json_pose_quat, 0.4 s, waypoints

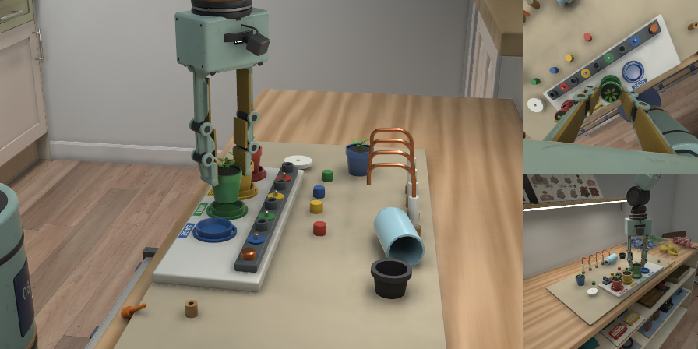R 487 -118 971, 0 0 -100, -87 -49 0, 51. Base. Camera 348 -1257 1412, 16 91 -37, 98 -17 -1
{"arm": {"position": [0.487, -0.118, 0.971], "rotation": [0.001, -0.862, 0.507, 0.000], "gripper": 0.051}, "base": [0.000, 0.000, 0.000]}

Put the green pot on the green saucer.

{"arm": {"position": [0.488, -0.119, 0.952], "rotation": [0.001, -0.862, 0.507, 0.001], "gripper": 0.045}}
